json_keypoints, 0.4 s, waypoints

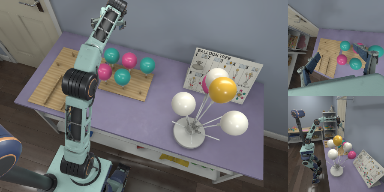R 685 120 470, 40 39 -83, 46 -87 -19, 124. Base. Camera -66 -266 1225, 48 10 -87, 29 -96 5
{"arm": {"points": [636.9, 72.9, 569.2, 652.0, 183.0, 484.0, 717.7, 57.5, 455.9]}, "base": [0.0, 0.0, 0.000]}

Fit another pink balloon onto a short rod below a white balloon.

{"arm": {"points": [636.8, 71.9, 569.0, 651.8, 182.3, 483.9, 717.7, 56.3, 455.6]}, "base": [0.0, 21.5, 0.001]}
